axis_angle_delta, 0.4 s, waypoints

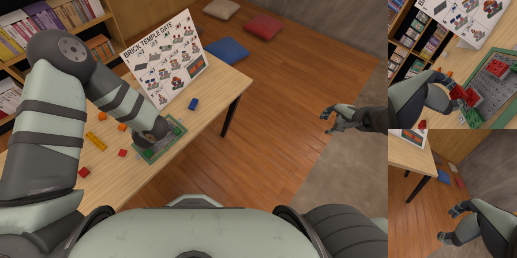R 390 -443 939, -2 0 -100, 98 -17 -2, 44, tips 13 11 104, 20 67 105, 5 68 105, -8 34 55. L 404 195 809, 0 1 -100, -75 -67 0, 26, tips 13 -20 104, 20 -59 105, 6 -59 105, -8 -36 47. Base. Head 0 62. Camera 116 -2 1423, 47 0 -88, 0 -100 0

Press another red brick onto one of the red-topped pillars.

right position: 0.0 0.1 0.0; gripper: 4.4; thumb: 0.0 0.0 0.0; index: 0.0 0.0 0.0; middle: 0.0 0.0 0.0; ring: 0.0 0.0 0.0
left position: -0.3 -0.5 -0.5; rotation: -0.53 0.69 0.49 0.2; gripper: 1.1; thumb: 0.2 -2.3 -0.8; index: -0.2 1.3 -0.3; middle: -0.1 1.2 -0.4; ring: 0.0 0.0 0.0
base: 0.0 0.0 0.0
